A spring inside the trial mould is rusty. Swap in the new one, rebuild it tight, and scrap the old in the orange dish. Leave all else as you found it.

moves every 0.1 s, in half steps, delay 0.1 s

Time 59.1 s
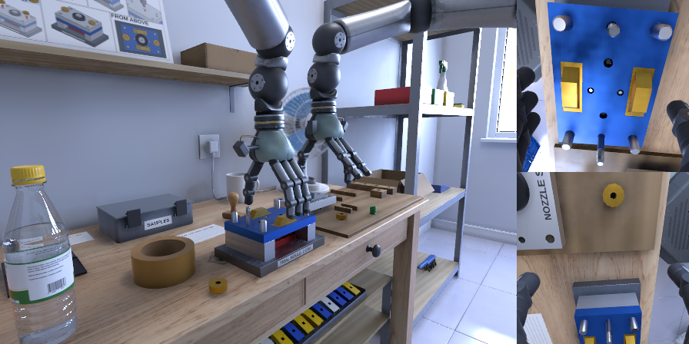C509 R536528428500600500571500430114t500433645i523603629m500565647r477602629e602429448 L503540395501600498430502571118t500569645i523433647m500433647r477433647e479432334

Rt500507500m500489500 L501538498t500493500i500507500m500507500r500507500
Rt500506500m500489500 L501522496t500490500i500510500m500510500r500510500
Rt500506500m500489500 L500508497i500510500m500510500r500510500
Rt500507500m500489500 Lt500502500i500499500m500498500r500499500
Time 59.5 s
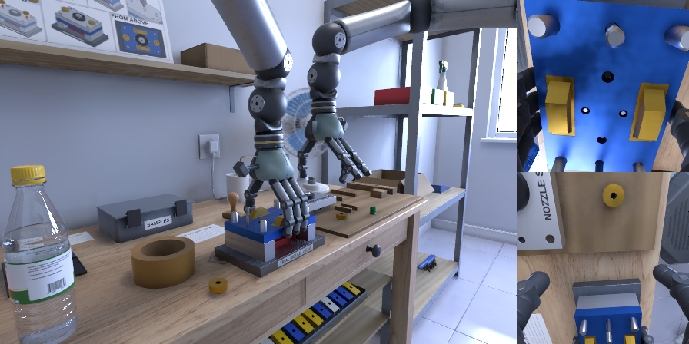C509 R536528428500600500571500430092t500442646i523603629m500552647r477602629e602429448 L503548395502600498430503571107t500564645i523440647m500440647r477440647e479438336

Rt500507500m500488500 Lt500483503i500507501m500506501r500506501
Rt500508500m500488500 Lt500464502i500516502m500515502r500515502
Rt500509500m500488500 Lt500453498i500524501m500524501r500524501
Rt500509500m500488500 L502496497502500501500
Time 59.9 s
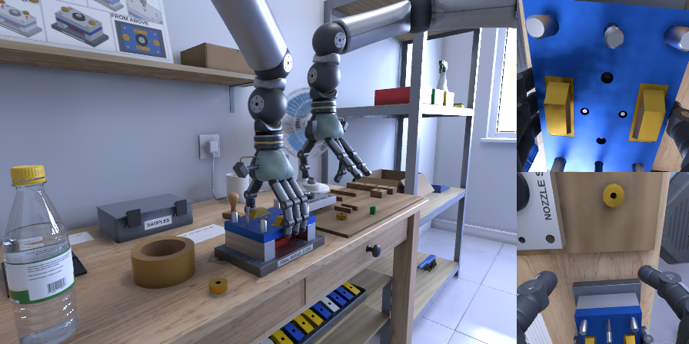C509 R536528428500600500571500430071t500449646i523603629m500538647r477602629e602429448 L502548395502600498430503571104t500562646i523440647m500440647r477440647e479438336

Rt500509499m500488500 L502490497503500502500t500453495i500527500m500527500r500527500
Rt500509500m500495500 L502474497503500502500
Rt500509500m500495500 L502454497
Rt500510500m500497500 L501428498
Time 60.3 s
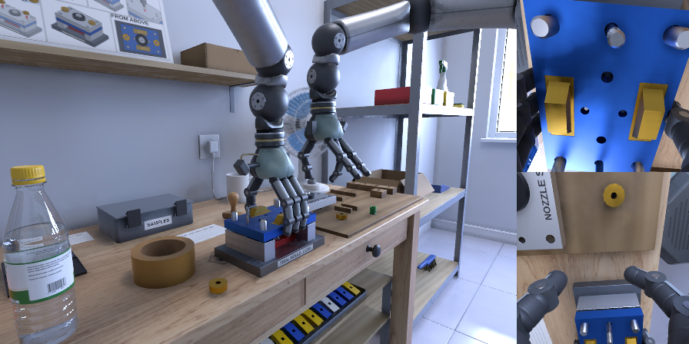C509 R536529429500600500571500430050t500459645i523603629m500527647r477602629e602429448 L502545395500600499430501571103t500562646i523441647m500441647r477441647e479437335

Rt500511500 L501410498
Rt500512500 L488408483
Rt500506498i500499501m500491497 L462428461e482458448
R493500489t500515495i500497503m500476491r500497503 L441458442e473474434
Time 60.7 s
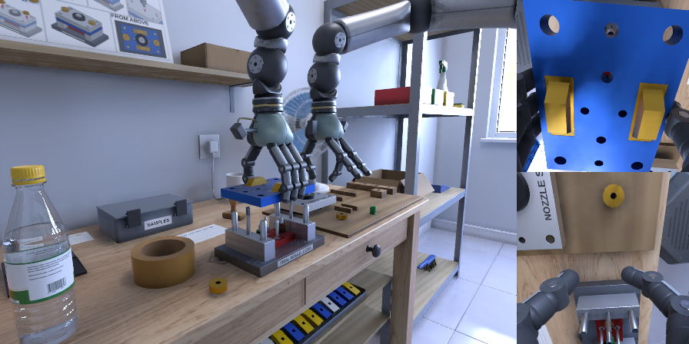C509 R536528429500600500571500430036t500471645i523603629m500524647r477602629e602429448 L500529392500600500430500571103t500562646i523441647m500441647r477441647e478427330

R478500476t500503499i500500499m500501500r500500499 L432480432e470488428
R462500458t500500501i500501499r500501499 L431490429e471496427
R446498443t500497502r500502498 L431494429e475498428
R439498435 L433494430e480500428
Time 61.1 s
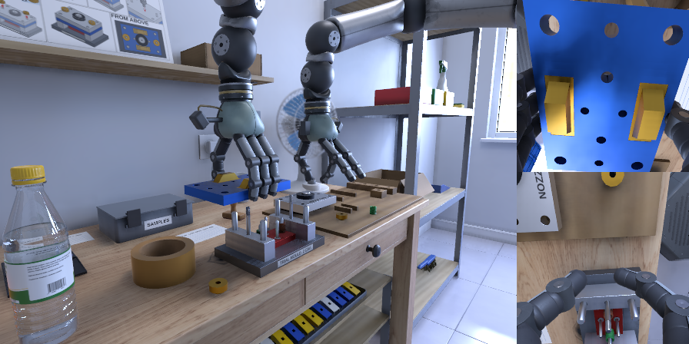C509 R530529422500600500571500430027t500476644i523602629m500520646r477602629e596430446 L486526378500600500430501571103t500562645i523441647m500441647r477441647e471424314

R439498435 L435492434e484500432
R441500436 L444492441e489502443
R441500436 L454492452e493500454
R446498443500500503500 L467494464e496500469
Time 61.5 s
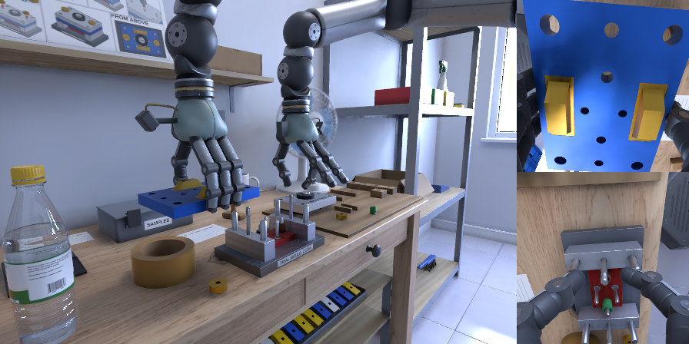C509 R515529408501600500571500430031t500475645i523603629m500523646r477602629e581431437 L471526364501600500430501571103t500562645i523441647m500441647r477441647e467424298

R452498450 L478492476500500503500e498502480
R465500463 L490490487e499500492
R480500474 Le500500500
R489498484
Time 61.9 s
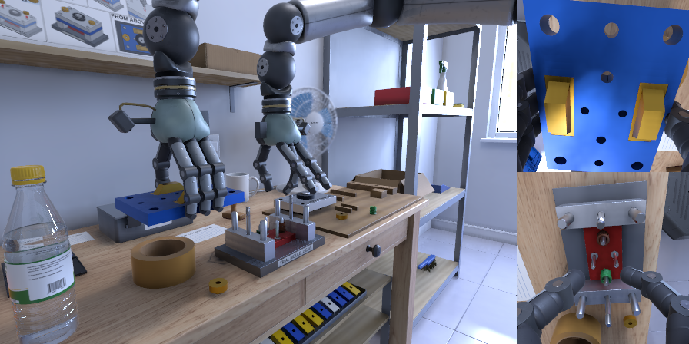C509 R505529398500600500571500430031t500475645i523603629m500523646r477602629e570432428 L467526359500600500430500571103t500562645i523441647m500441647r477441647e466424292

L504492501
hold
hold
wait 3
R506498502 L506490502
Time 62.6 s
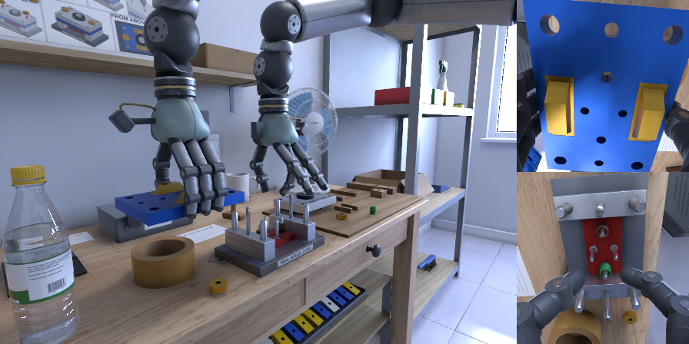C509 R504529396500600500571500430031t500475645i523603629m500523646r477602629e568432426 L467526360500600500430500571103t500562645i523441647m500441647r477441647e466425291

hold
hold
R506498499 L503492500
hold
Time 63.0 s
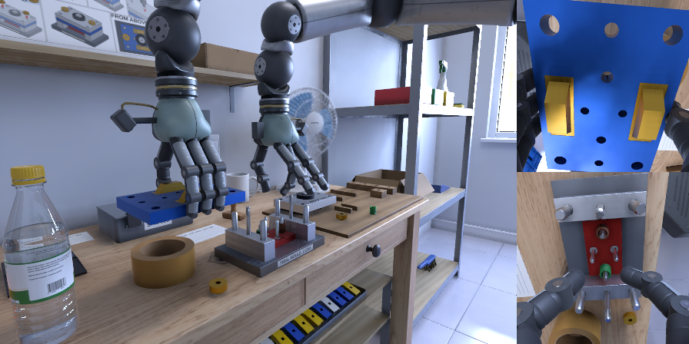C509 R505529397500600500571500430031t500475645i523603629m500523646r477602629e569432426 L467526360500600500430500571103t500562645i523441647m500441647r477441647e466424292

R506502502500502500500
R514518511500510500500
R522536517500520500500
R521556516500522500500
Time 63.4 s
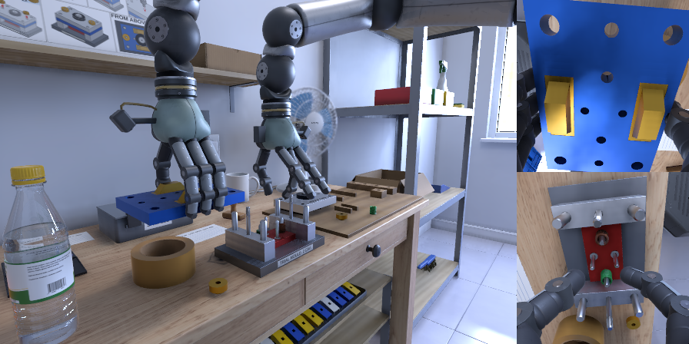C509 R506532398500600500567500426031t500475645i523603629m500523646r477602629e569434427 L467526360500600500430500571103t500562645i523441647m500441647r477441647e466424292

R514568508500520500500
R506560502500512500500e493536499
R503544500t500502500m500499500
R504532498t500505500m500496500
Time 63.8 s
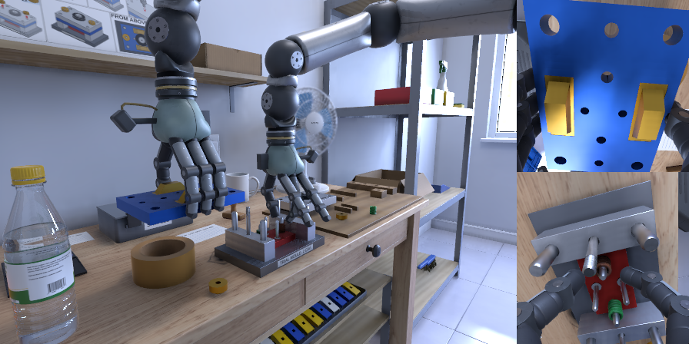C509 R508545400500600500558500419031t500475645i523603629m500523646r477602629e569442429 L467526360500600500430500571103t500562645i523441647m500441647r477441647e466425292

R506526499
Rt500505500m500496500
R503500500t500504500m500496500
Rt500504500m500496500
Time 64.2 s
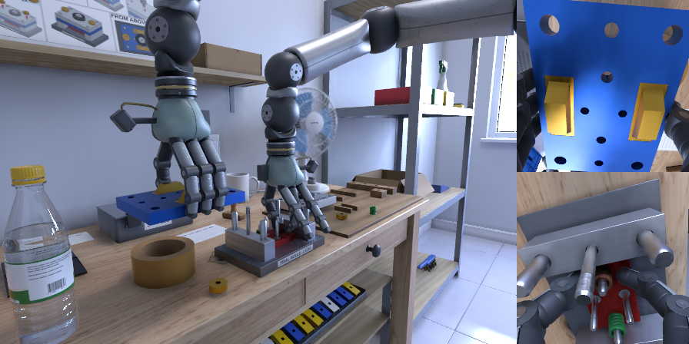C509 R508550400500600500558500419022t500480645i523603629m500519646r477602629e568446429 L467526360500600500430500571103t500562645i523441647m500441647r477441647e466425292

Rt500504500m500496500
Rt500504500m500496500
Rt500504500m500496500
Rt500501499m500498499
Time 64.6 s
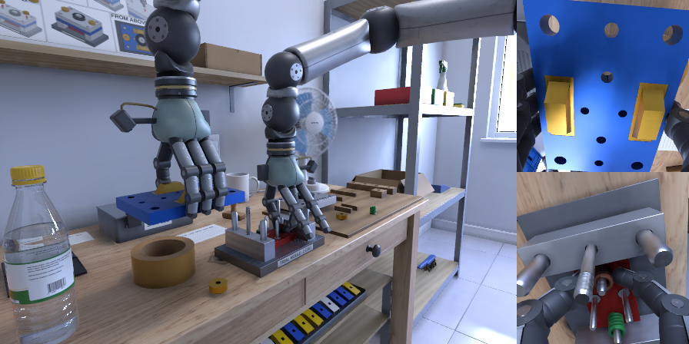C509 R508550400500600500558500419015t500483645i523603629m500516647r477602629e568446429 L467526360500600500430500571103t500562645i523441647m500441647r477441647e466425292

Rt500504498i500497502m500493497r500497502
R503494500t500507497i500494505m500489495r500494505
R503478500t500508497i500494505m500488495r500494505
R503456500i500494505r500494505
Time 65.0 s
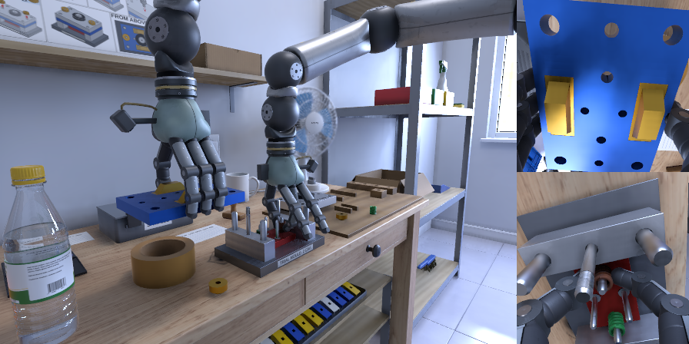C509 R508549400500600500558500419013t500484644i523599632m500514646r477599632e568445429 L467526360500600500430500571103t500562645i523441647m500441647r477441647e466425292

R503432500i500494505m500489496r500494505
R510418503i500493505r500493505
R535424514i500493504r500493504
R562446528i500493504r500493504 Lt500454495i500528500
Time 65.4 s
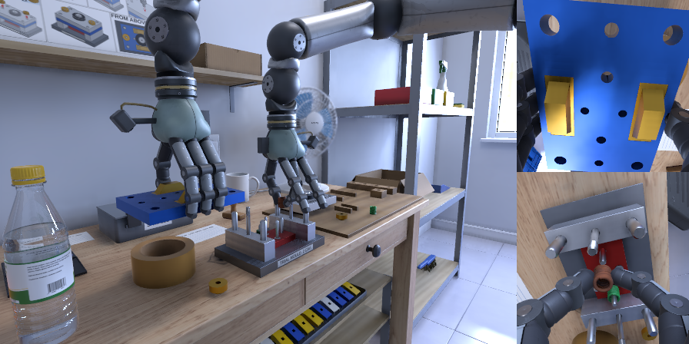C509 R509534401500600500558500419012t500484644i523592638m500514646r477591638e571437430 L467526360500600500430500571103t500562645i523441647m500441647r477441647e466425292

R581470540i500493504r500493504e566470546
R588488543i500493504r500493504e571462542
R592496544i500493504r500493504e577470542
R591500543e577492542
